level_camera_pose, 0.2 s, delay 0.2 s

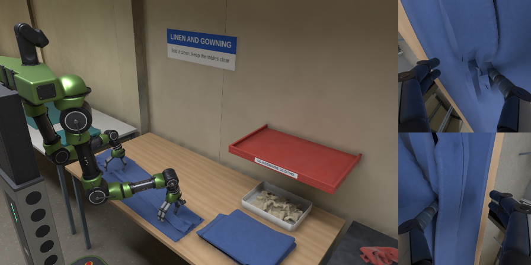R -150 1067 1224, -25 93 -27, -55 -37 -75, 90, tips 0 -54 145, 12 52 147, -12 52 147. L -546 1067 1670, -25 93 -28, 88 34 34, 89, tips 0 54 145, 12 -52 147, -12 -52 146. Base. Camera 1107, 1 43 90, 100 -1 0
R463767556475593473445463425090t500500500i500500500m500500500 L364767667475593472588534534089t500500500i500500500m500500500 B500500500

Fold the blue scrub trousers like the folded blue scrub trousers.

R463767557474592471445461426079t500506500i500495500m500495500 L365767668475593472588534534079t500495500i500505500m500505500
